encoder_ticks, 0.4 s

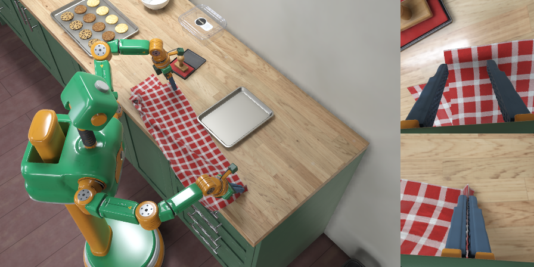R joints 99 20 -95 60 -84 54 3, 566 -36 940, 50 38 -78, 60 -80 0, 2. L joints 32 126 -33 105 -65 77 27, 263 430 954, 16 10 -98, 53 -85 0, 56. Torso joints 713. Camera 519 -808 2439, -6 55 -83, 100 8 -2
3179,2273,972,2726,1094,2668,2083,2,2408,3477,1676,3241,1306,2919,2358,56,713

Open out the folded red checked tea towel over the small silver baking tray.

3179,2275,972,2728,1093,2667,2084,0,2402,3471,1664,3265,1287,2890,2386,56,713
